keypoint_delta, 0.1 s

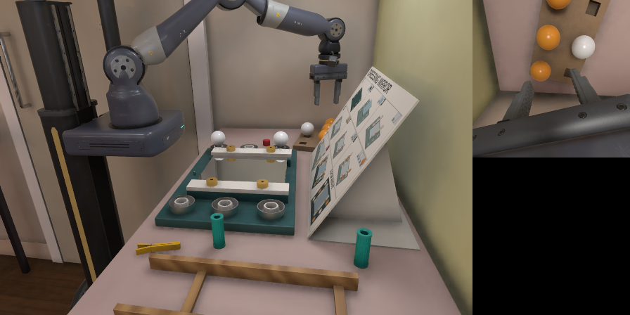R 295 242 1077, -1 100 -1, -99 -1 -16, 57. Base. Camera 375, -2 37 93, 100 5 0

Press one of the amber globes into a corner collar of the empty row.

R519507512501500500501501500 B500500500
